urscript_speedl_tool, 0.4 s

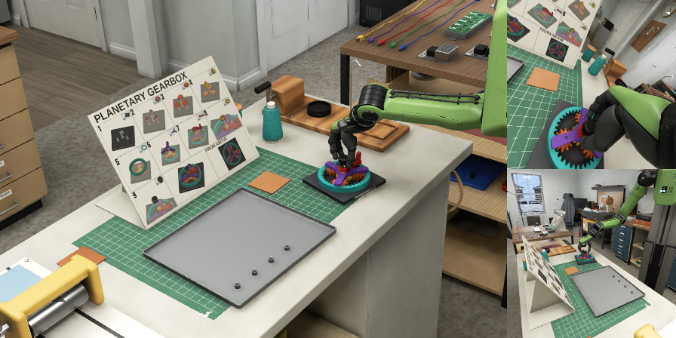R 168 986 1664, 0 100 0, -42 0 91, 36, tips 15 21 124, 24 72 126, 6 72 125, -10 40 66. Base. Camera 1060, -3 52 86, 100 6 0

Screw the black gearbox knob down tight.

speedl(in_tool([0.020, 0.040, 0.001, 0.00, 0.00, 0.00]), a=5)
rq_move(158)
set_thumb([0.000, 0.000, 0.000])
set_index([0.000, 0.000, 0.000])
set_middle([0.000, 0.000, 0.000])
set_ring([0.000, 0.000, 0.000])
set_base([0.000, 0.000, 0.000])
